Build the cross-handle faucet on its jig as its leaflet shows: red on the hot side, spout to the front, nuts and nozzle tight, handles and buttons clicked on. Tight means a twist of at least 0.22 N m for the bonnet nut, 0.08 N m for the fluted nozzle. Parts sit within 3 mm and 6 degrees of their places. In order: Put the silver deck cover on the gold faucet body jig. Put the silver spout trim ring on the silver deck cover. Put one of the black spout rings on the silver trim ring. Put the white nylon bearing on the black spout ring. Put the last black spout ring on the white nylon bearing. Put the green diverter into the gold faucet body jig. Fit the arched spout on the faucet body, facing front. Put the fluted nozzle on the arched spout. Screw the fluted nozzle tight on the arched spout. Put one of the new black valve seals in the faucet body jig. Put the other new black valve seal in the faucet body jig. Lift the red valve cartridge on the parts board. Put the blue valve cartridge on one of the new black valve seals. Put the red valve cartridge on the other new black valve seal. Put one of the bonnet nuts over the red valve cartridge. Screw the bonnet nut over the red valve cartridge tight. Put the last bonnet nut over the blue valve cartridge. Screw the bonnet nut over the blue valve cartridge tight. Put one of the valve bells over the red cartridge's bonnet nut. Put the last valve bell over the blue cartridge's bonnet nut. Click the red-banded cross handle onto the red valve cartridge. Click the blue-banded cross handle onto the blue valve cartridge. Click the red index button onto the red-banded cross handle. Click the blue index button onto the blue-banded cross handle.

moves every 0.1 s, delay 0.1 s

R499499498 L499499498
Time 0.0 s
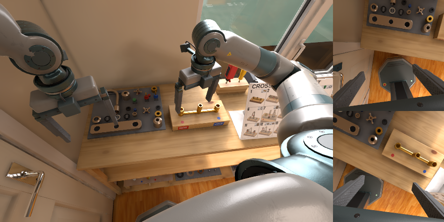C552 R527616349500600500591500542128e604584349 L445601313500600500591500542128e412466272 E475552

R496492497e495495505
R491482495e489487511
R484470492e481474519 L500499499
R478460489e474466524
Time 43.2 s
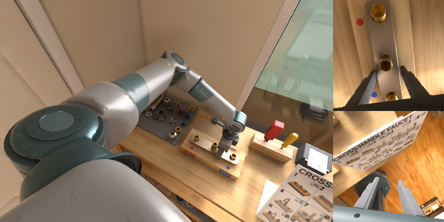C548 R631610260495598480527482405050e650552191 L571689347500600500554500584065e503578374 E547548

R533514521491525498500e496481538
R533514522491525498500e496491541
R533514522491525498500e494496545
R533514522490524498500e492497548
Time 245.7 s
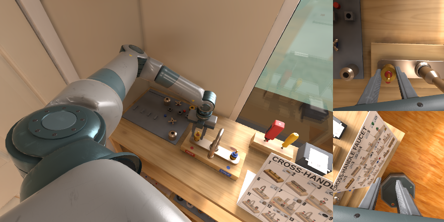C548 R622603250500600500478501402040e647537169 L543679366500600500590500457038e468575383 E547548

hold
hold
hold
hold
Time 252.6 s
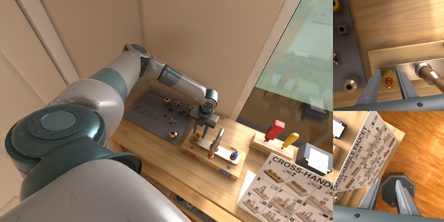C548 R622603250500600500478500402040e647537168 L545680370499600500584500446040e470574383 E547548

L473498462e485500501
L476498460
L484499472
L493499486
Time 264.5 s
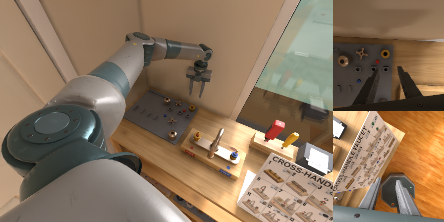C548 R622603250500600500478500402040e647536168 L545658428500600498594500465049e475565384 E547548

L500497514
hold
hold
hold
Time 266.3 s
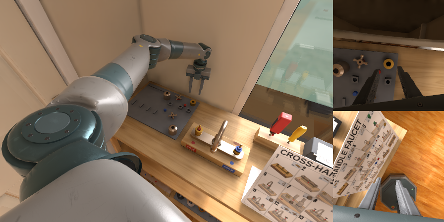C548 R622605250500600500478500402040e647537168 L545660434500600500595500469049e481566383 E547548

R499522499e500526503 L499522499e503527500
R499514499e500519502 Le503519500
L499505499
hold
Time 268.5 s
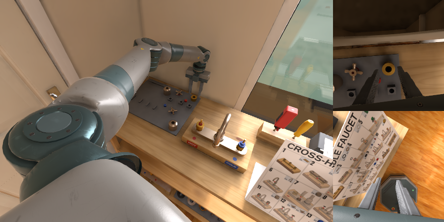C548 R622603250500600500478500402040e647536168 L545665434500600500588499453049e482569383 E547548

L499524499
L500515499
L498507499
L499502499
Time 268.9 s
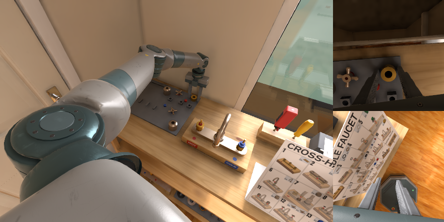C548 R622603250500600500478500402040e647536168 L545673434500600500588499453049e485574381 E547548

hold
L499499499500500501492
hold
hold
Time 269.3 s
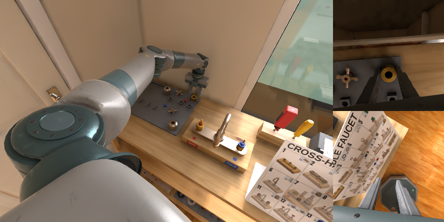C548 R622603250500600500478500402040e647536168 L545674434500600500588500453041e485575381 E547548

hold
hold
L499499499500500500485
hold
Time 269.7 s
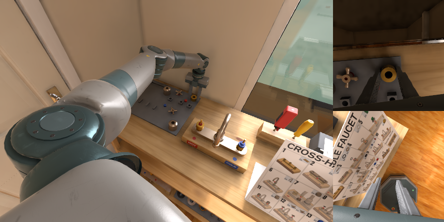C548 R622603250500600500478500402040e647536168 L545674434500600500588500453041e486575381 E547548

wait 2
L499490498
L499474498
L499466499
L499471499
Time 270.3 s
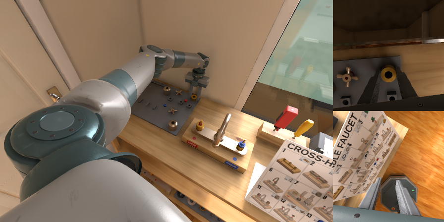C548 R622603250500600500478500402040e647536168 L545672433499600500588500453038e485573381 E547548

hold
hold
hold
hold
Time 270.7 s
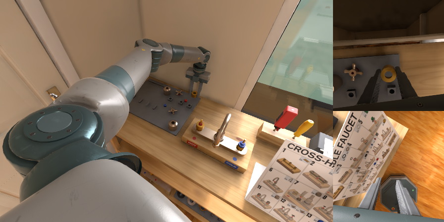C548 R622603250500600500478500402040e647536168 L545665434499600500588500453038e483569382 E547548

hold
L503491486501499499500
L507484472501498499500
L512476456501497499500
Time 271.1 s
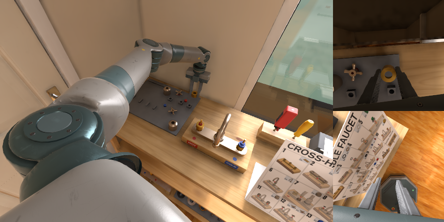C548 R622603250500600500478500402040e647536168 L545665433500600500588500453038e482569382 E547548

L515471445500496500500
L517469439499495500500
L518468436499495500500e493479503
L518468436499495500500e497479502
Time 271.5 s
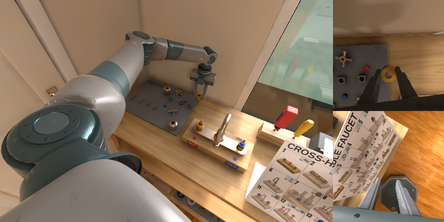C548 R622603250500600500478500402040e647536168 L550657418500600501590500457038e475563385 E547548

L518467436499495500500
L517467436499495500500
L517467435499495500500
L517468435499495500500
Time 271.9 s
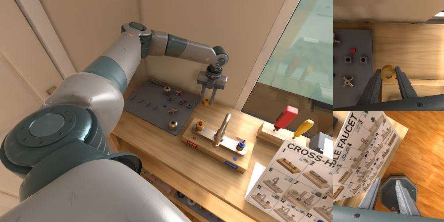C548 R622603250500600500478500402040e647536168 L556648399501600501592500462038e474557385 E547548

L519470435499495500500
L525477437499495501500
L533486440499494501500e542494493
L543493446499494501500e552496490
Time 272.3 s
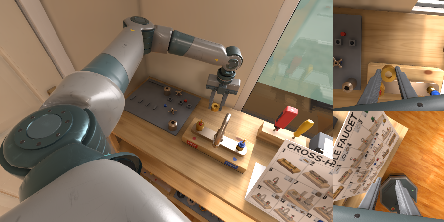C548 R622603250500600500478500402040e647536168 L561638379501600501594500467038e478553385 E547548

L551496452500494500500
L551498452500494499500
L547497448500494499500
L533498440500494499500
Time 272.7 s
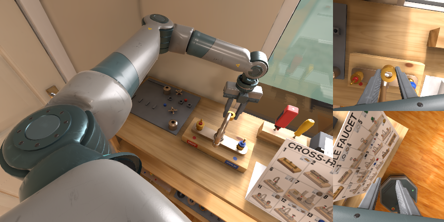C548 R622602250500600500478500402040e647536168 L576636363500600501596501473038e494550381 E547548

L521500436500495499500
L510511443500496500500
L504523457499497500500
L500533475
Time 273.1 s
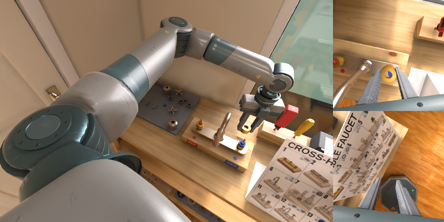C548 R622602250500600500478500402040e647536168 L584636347500600501598500478038e507551376 E547548

L499533488
L499524496
hold
hold
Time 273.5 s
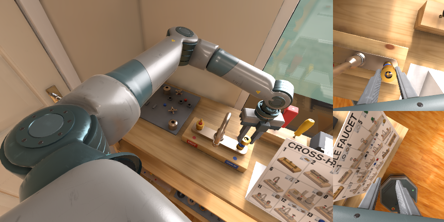C548 R622602250500600500478500402040e647536168 L585646338500600500598500480038e511557374 E547548

hold
hold
L498499500
L498500500
L498501500
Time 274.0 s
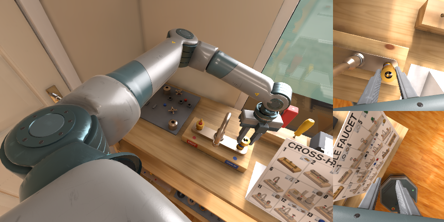C548 R622602250500600500478501402040e647536168 L585647338500600500598500480038e511558374 E547548

L497503501
L498507501
L498510501
L498512500
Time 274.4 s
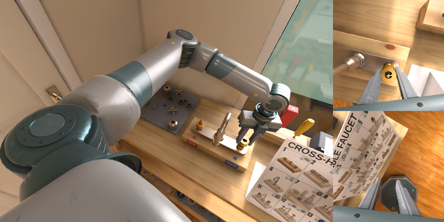C548 R622602250500600500478501402040e647536168 L585649339500600500598500480038e510559375 E547548

L498511499
L498509499
L499506499
L499503500
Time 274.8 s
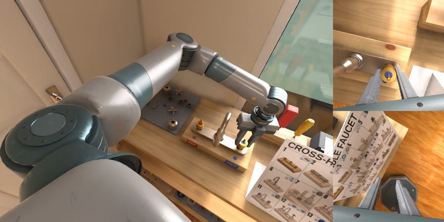C548 R622602250500600500478500402040e647536168 L585652338500600500598500480038e511561374 E547548

hold
hold
L499501500501510500500
L499501500501521500500
L499501500500530500500
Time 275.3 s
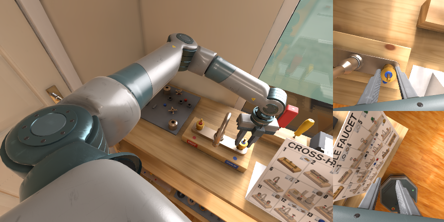C548 R622602250500600501478501402040e647536169 L585653339500600500597500477038e511562374 E547548

L499501500500532500500
L499501500500525500500
hold
hold
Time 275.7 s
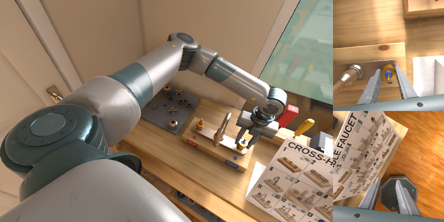C548 R622602250500600500478501402040e647536169 L585653339500600500587500450038e511561374 E547548

hold
hold
R499499500
hold
L499499500
L499498500
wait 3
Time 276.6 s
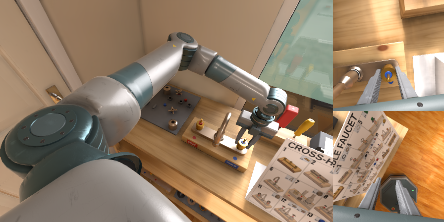C548 R622602250500600500478500402040e647536168 L585653339500600500584500446038e511561374 E547548

L499498500500500500515
hold
L494499492500500500497
L485502479
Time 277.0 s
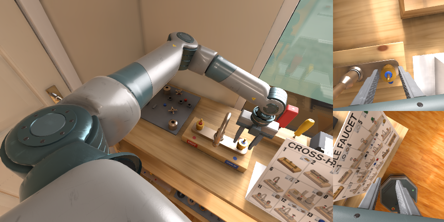C548 R622602250500600500478501402040e647536168 L585652339500600500584500446050e511561374 E547548

L487503479
L502502496
L517501519
L523500538
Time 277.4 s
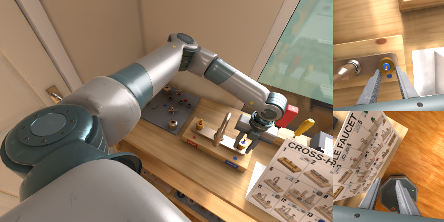C548 R622602250500600501478501402040e647536168 L583653335500600500584500446040e511562374 E547548

L515499533
L496499510e495497503
L480499483
L474498463
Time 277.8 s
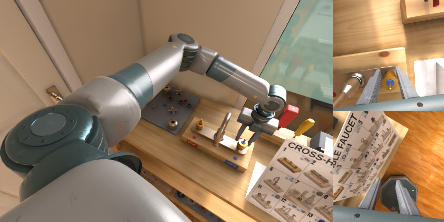C548 R622602250500600500478500402040e647536168 L586654342500600500584500446040e511562373 E547548

L482498467
L501498490
L518499517
L524500537
